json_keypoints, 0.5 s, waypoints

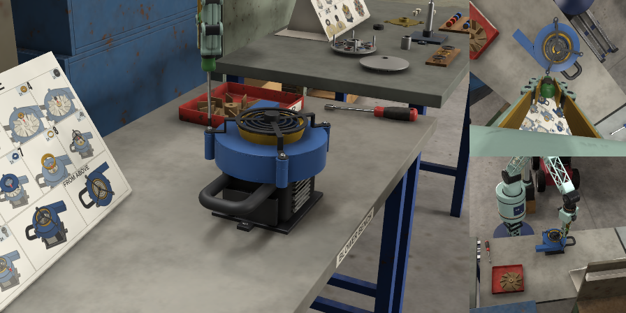R 829 -49 316, 0 0 -100, -16 99 0, 30. Base. Camera 817 1107 603, -3 -92 -40, -100 3 0
{"arm": {"points": [829.2, -48.7, 435.7, 833.4, -73.2, 315.7, 825.4, -23.8, 315.7]}, "base": [0.0, 0.0, 0.000]}

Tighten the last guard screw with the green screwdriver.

{"arm": {"points": [829.3, -48.8, 439.3, 837.2, -54.7, 319.3, 821.5, -42.3, 319.3]}, "base": [0.1, -0.3, 0.000]}
